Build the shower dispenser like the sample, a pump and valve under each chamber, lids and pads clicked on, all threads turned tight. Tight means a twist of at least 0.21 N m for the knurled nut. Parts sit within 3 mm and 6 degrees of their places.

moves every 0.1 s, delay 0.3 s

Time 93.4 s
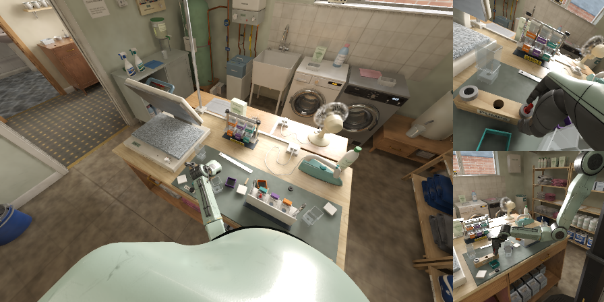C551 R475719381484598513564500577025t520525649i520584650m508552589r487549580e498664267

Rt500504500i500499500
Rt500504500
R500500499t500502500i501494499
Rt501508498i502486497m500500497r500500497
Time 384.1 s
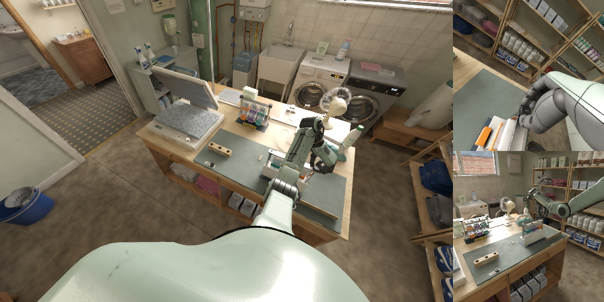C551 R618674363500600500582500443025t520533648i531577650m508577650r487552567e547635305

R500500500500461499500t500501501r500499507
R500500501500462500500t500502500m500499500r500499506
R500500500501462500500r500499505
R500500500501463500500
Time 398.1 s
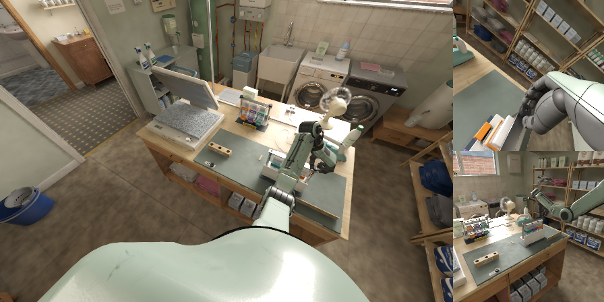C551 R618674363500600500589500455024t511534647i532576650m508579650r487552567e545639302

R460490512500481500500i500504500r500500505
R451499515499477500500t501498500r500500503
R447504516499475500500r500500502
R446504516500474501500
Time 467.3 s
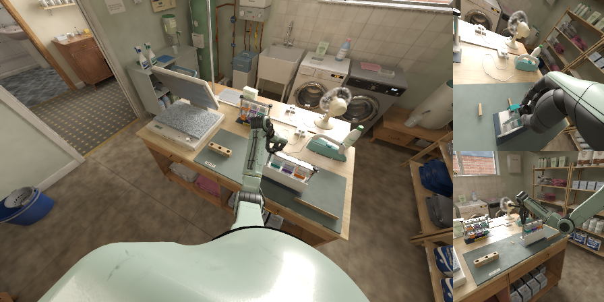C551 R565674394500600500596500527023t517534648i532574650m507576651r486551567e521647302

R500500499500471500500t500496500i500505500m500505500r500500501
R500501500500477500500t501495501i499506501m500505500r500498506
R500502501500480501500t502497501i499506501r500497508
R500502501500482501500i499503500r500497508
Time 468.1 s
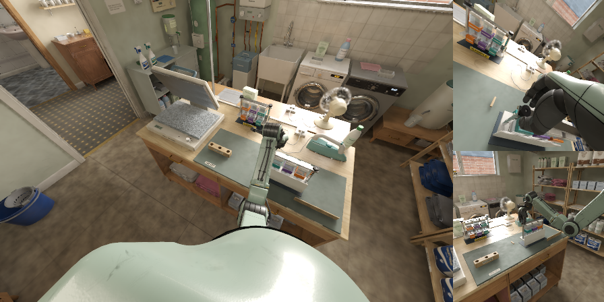C551 R565674394500600499566501575034t519529649i531582650m507582650r487548575e525652294

hold
hold
Rt501504500i500498501m500496500
Rt501505500i500496501m500494500
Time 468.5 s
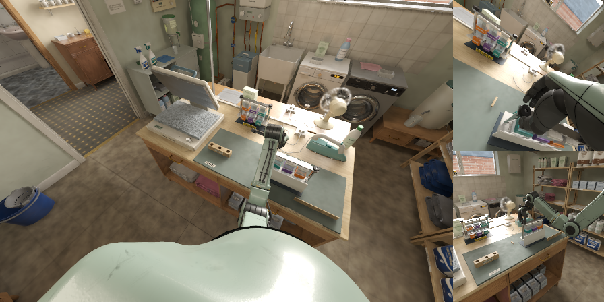C551 R565674394500600500564500577033t519530649i531582650m508582650r487548579e525652293

Rt500505500i500495500m500494500
Rt500499500i500493500m500494500
Rt500499500i500494500m500499500
Rt500502499i500499499m500498499
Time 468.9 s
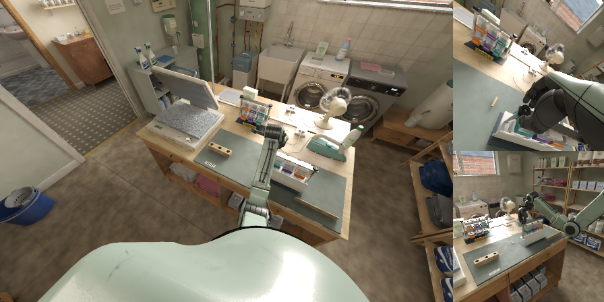C551 R565674394500600500564500577027t519533649i531579650m508577650r487548579e525652293

Rt501514497i499496498m500494497r500500499
Rt502523494i498492497m499490496r500500496
Rt502523494i498490497m499489496
Rr500500496
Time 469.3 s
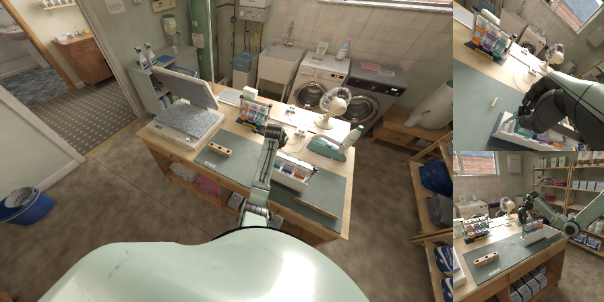C551 R565674394500600500564500577024t519532649i531575650m508576650r487548579e525652293

R500500501500508500500t503524492i499488496m500487495r500500497
R500500500500521500500t504527491i498487496m499486494r500500497
R500500500500529500500t505530489i498486495m499485493r500501497
R500500500500530500500m499484493r500501497
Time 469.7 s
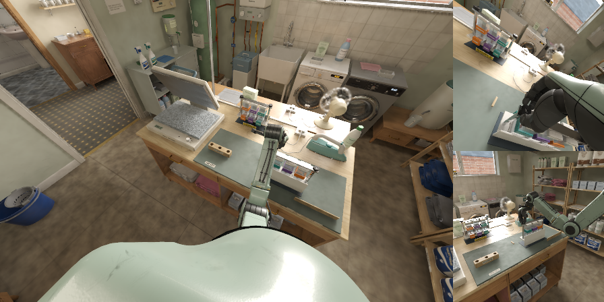C551 R565674394500600500565500576021t519535649i530575650m508575650r487548574e525652293

R500500500499527500500t509529489r500501497
R501500500499524500500t510529490r500501497
R501500499500517499500
R501500499500508499500t512528490i497488496r500502498
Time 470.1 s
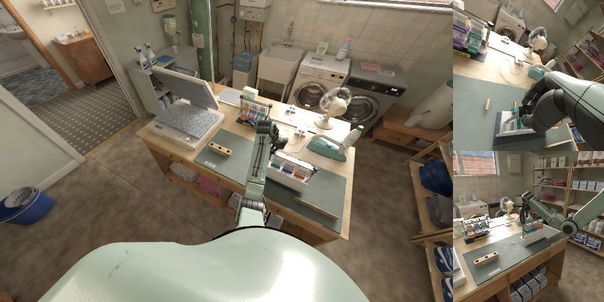C551 R565674394499600501590500544019t514537648i532574649m508576650r487549571e522648299

hold
R501501499
hold
Rt512527491m499482492
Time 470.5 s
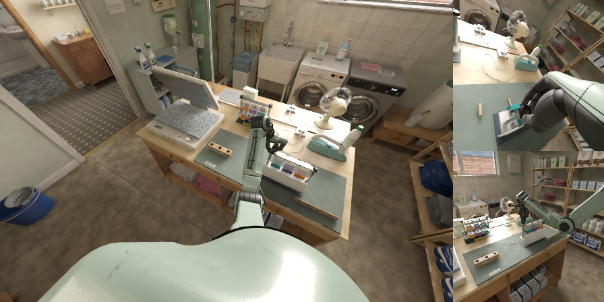C551 R565674394500600500597500525018t514537648i531573649m508576650r486551568e521646303

Rt504518494m499487495
Rt503516495i499494498m500489495r500499501
R499505500499498500500t502504499i500501500m500498498r500498505
R499505500499497500500t501491502i500510502m500506500r500499506
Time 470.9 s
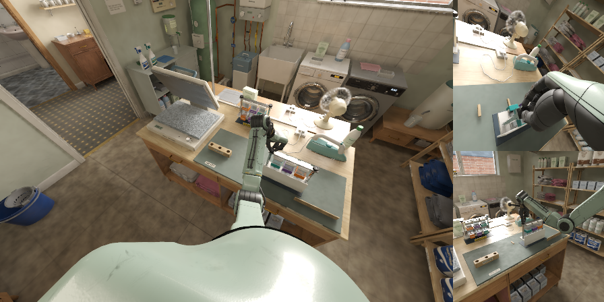C551 R565673394500600501597500524008t519544646i530569648m508573650r486552567e521646303

R500503500500496500500t500486502i500513502m500509500r500497509
R500503500500488501500t500484503i500513502m500510501r500498508
R499503500499474501500t500483502i500506500m500505500
R499503500500469500500t500487502i500501500m500501500
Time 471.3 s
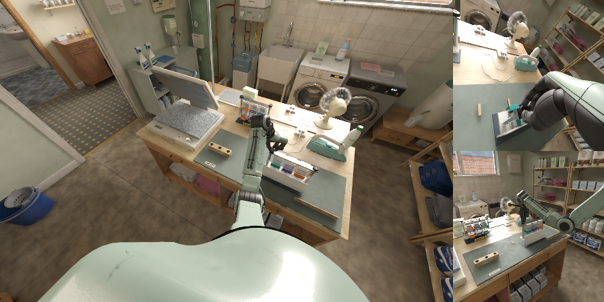C551 R565673394500600501596499527017t520542646i530577650m508578649r487549574e521646303

R500500500501473500500t500498500
R500500499501478500500t500503500
R500501500500480500500t500505500
R500501501500485500500t500503500
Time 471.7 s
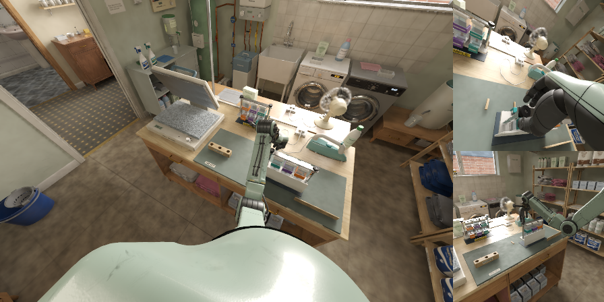C551 R565674394500600500581501558039t519525649i530583650m508583650r487548579e523650297

hold
hold
R500500500501500500500
hold
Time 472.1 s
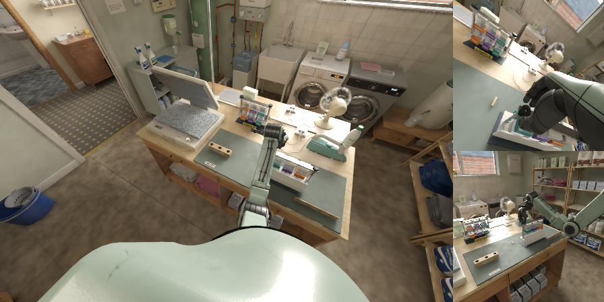C551 R565674394500600500564501577034t520529649i530583650m508582650r487548579e525652293

hold
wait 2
R500500499
hold
hold
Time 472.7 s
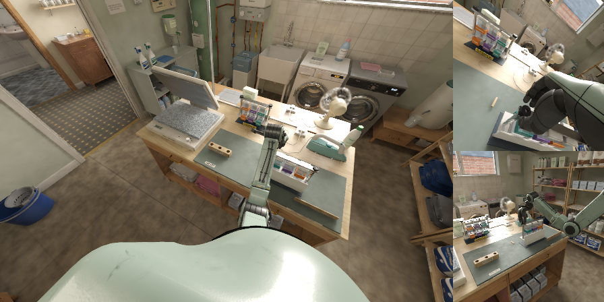C551 R565674394500600500564500577034t520529649i530583650m508582650r487548579e525652293

hold
R500501500t500504500i500496500m500497500
Rt500506500i500494500m500496500
Rt500506500i500494500m500496500
Rt500501500i500494500m500496501
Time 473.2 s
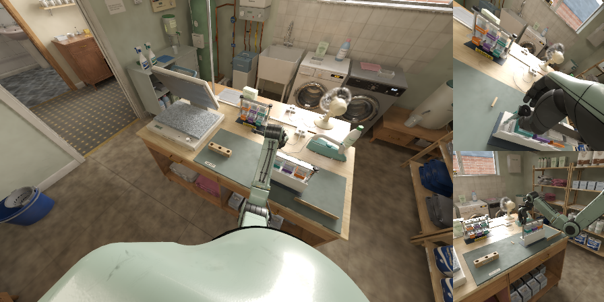C551 R565674394500600500564500577033t520530649i530582650m508582650r487548579e525652293

Ri500494499m500496500
Ri500499500m500495500
R500500500m500494499
Rt500509498i500496499m500498499
